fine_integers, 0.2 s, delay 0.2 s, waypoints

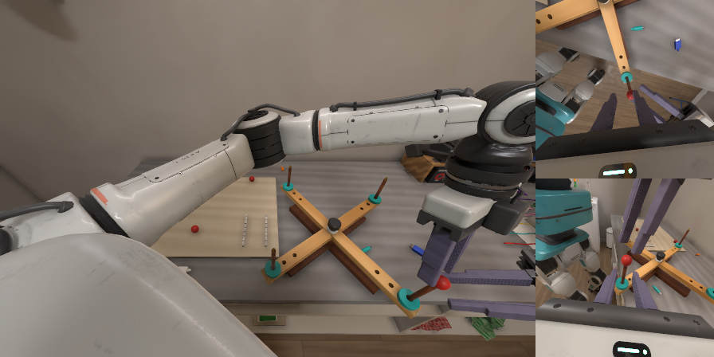R 436 -161 153, -33 82 -47, 93 37 0, 35. L 419 -111 208, -13 -23 -97, 87 -49 0, 38. Base. Head 36 40. Camera 139 48 529, 62 44 -64, 58 -81 0
43647,-16060,15290,-11983,-17726,-7250,3450,41938,-11128,20836,25795,15112,-3381,3781,0,0,0,6198,7000

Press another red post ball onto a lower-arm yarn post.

43719,-14365,21727,-12012,-17710,-7260,3450,39555,-1678,21539,26538,14085,-3433,3781,15,10,14,6269,7002
